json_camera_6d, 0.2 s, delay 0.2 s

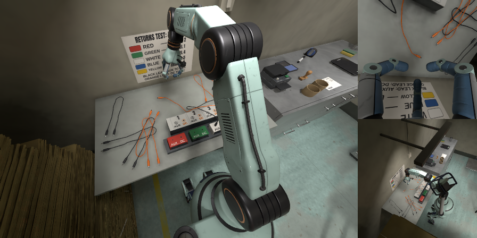R -55 -241 671, -20 62 76, -97 -3 -23, 40, tips 0 -28 133, 24 14 133, -24 14 133. Base. Camera 1503, 0 -53 -85
{"arm": {"position": [-0.055, -0.241, 0.671], "rotation": [0.115, 0.783, -0.612, -0.973, -0.035, -0.227], "gripper": 0.040, "thumb": [0.000, -0.028, 0.133], "index": [0.024, 0.014, 0.133], "middle": [-0.024, 0.014, 0.133]}, "base": [0.000, 0.000, 0.000]}

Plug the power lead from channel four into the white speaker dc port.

{"arm": {"position": [-0.114, -0.228, 0.728], "rotation": [0.332, 0.800, -0.500, -0.939, 0.228, -0.259], "gripper": 0.041, "thumb": [0.000, -0.029, 0.133], "index": [0.024, 0.014, 0.133], "middle": [-0.024, 0.014, 0.133]}, "base": [0.000, 0.000, 0.000]}
